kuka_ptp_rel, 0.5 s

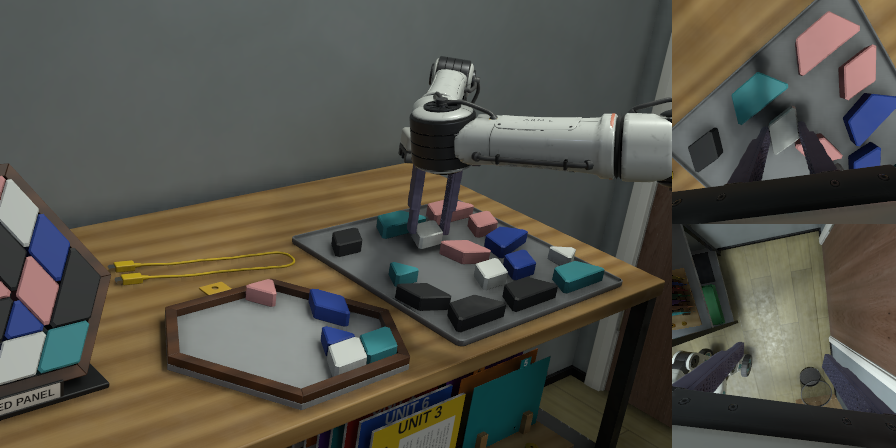R joints -40 125 36 75 118 -88 6, 484 -473 226, 0 0 -100, 0 -100 0, 128. L joints 74 48 -75 83 -101 92 22, 525 305 41, 0 0 -100, -20 -98 0, 46. Torso joints 328. Base. Camera -821 1101 692, 83 -39 -39, -37 -92 11

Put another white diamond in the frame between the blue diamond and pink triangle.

R: PTP_REL {A1 -0.04, A2 0.06, A3 0.02, A4 -0.04, A5 0.02, A6 0.00, A7 0.01}
L: PTP_REL {A1 1.36, A2 9.34, A3 2.97, A4 5.82, A5 2.98, A6 3.90, A7 8.14}
L: GRIP(35.9)
